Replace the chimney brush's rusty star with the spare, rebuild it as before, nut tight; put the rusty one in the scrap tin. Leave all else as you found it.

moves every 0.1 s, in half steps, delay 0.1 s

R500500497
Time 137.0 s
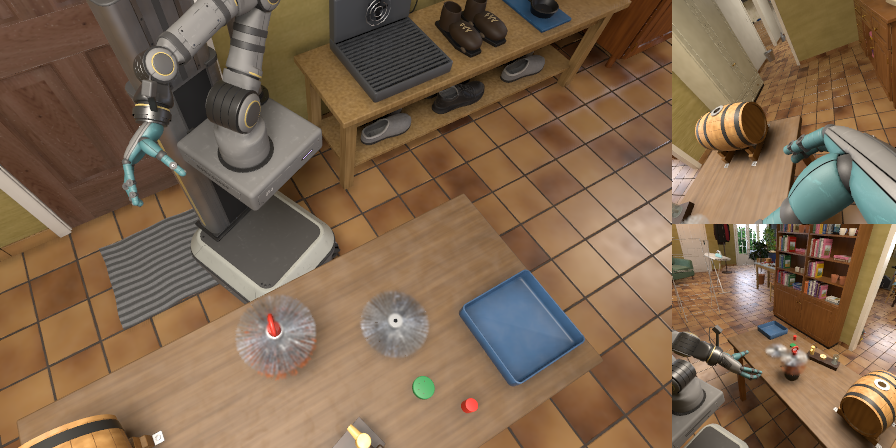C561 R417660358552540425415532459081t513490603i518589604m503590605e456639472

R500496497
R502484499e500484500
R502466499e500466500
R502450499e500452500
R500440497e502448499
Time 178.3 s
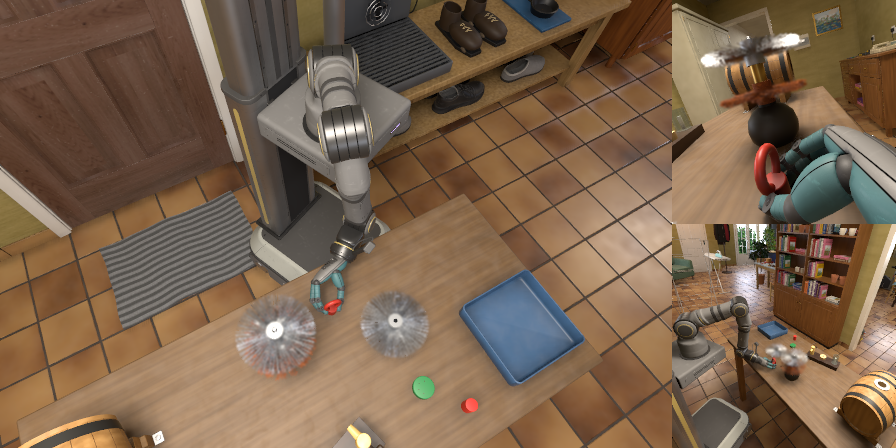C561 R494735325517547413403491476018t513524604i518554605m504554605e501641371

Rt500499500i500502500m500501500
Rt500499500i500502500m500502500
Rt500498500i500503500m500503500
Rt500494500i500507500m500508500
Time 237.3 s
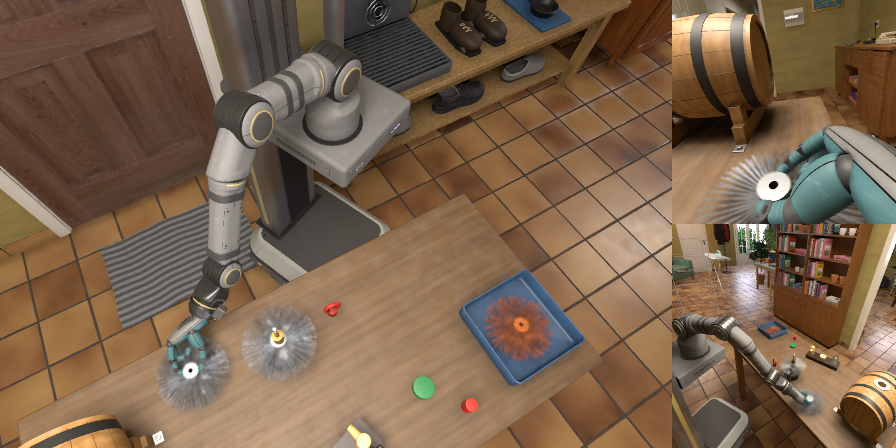C561 R420730292517560422402500478016t513519604i512559606m506536562e456645383

Rt500501500i501497499
Rt500506499i501492498m500500499
Rt501511498i502487497m500500497
Rt501513497i502487497
Rt501514497i502487497m500500497
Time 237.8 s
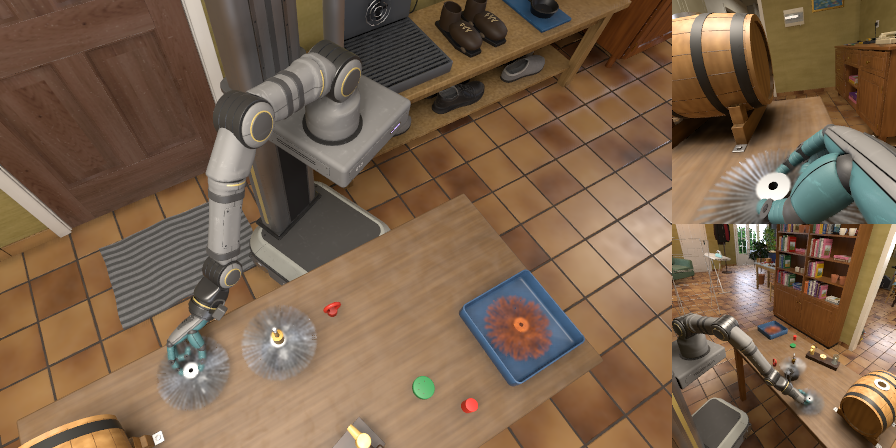C561 R421730292517560422402500478015t513519604i513557605m506536560e456645383

Rm500500497
Ri501487496
Rm500500497
hold
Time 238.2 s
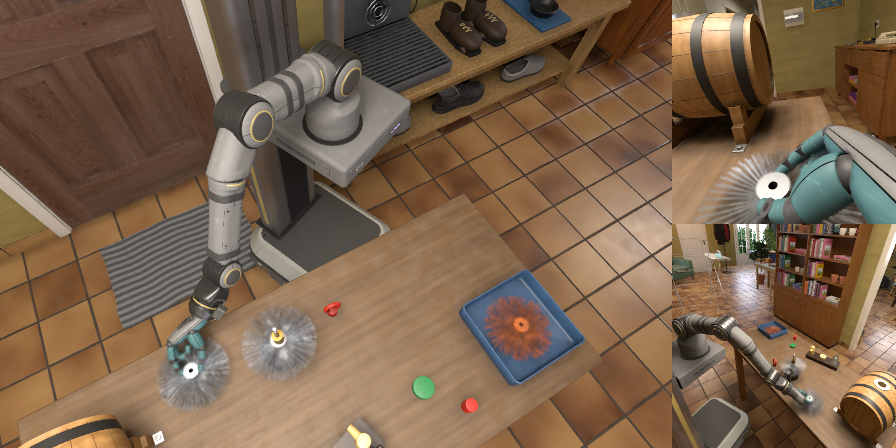C561 R421730292517560422402500478014t513520604i513557605m506536557e456645383

R503488500
R503468500500502500500m500501498
R510440502500506500500
R520416504500508500500
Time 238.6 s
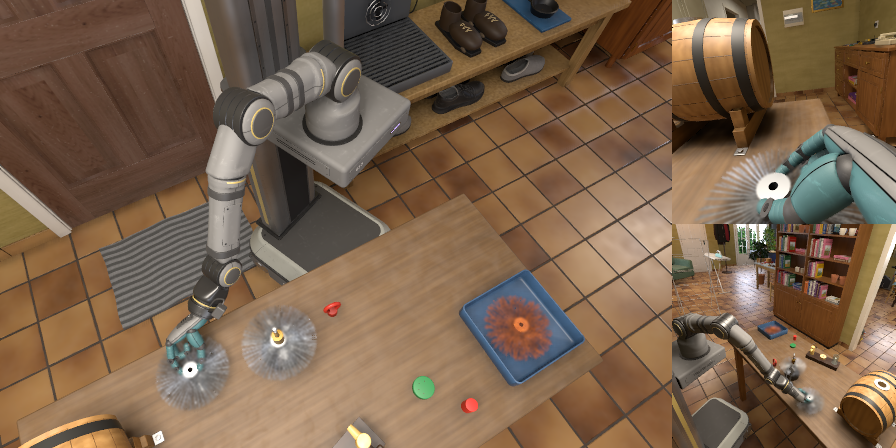C561 R421727292517560422402500479014t513520604i513556605m506537554e457643383

R533400508500512500500e546414513
R547394512500516500500
R561394516500520500500
R570398516500524500500
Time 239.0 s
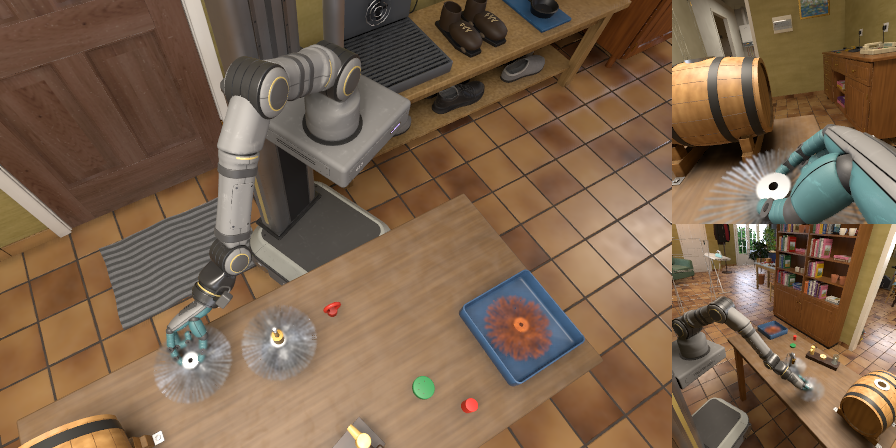C561 R427710293510560421401500487015t513520604i513556605m506537554e464629385

R578404517500524500500
R584408517500526500500
R591414519501524502500e570446538
R595420521501524502500
